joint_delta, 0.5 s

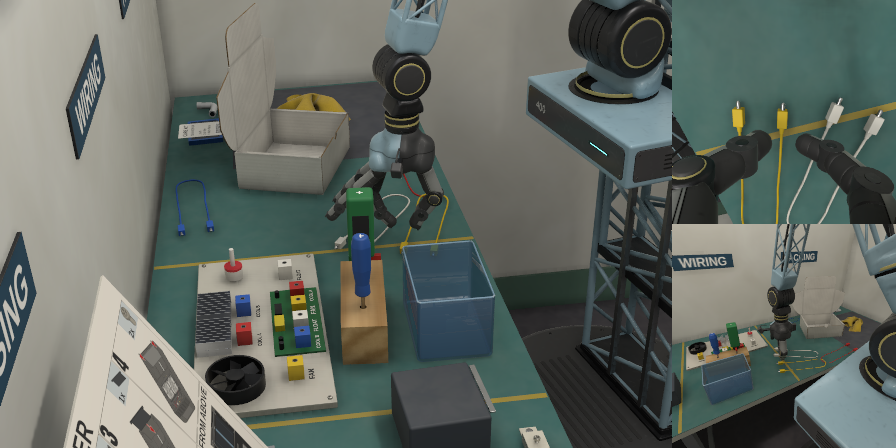R joints -5 26 -3 138 5 15 28, 485 16 70, 1 0 -100, 87 -50 0, 23, tips 0 -24 176, 30 125 157, 0 22 178, -30 125 157. Torso joints 508. Base. Camera 1009 1405 893, -24 -84 -49, -95 30 -5

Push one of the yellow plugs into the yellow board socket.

R503514503500502485498499t500500500i500500500m500500501r500500500 B500500500
